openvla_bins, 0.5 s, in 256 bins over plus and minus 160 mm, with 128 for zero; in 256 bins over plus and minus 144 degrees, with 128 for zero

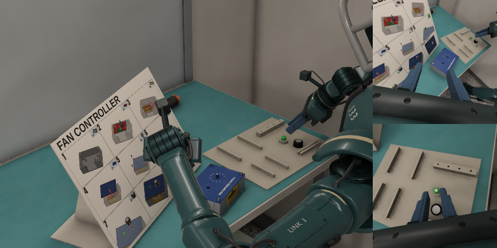R 297 7 1743, -59 57 57, 33 -47 81, 22. L -19 61 1309, 7 10 99, 100 2 -8, 50. Base. Camera 1783, -2 -87 -49

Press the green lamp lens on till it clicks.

126 127 128 128 128 128 51 128 128 128 128 128 128 115 128 128 128
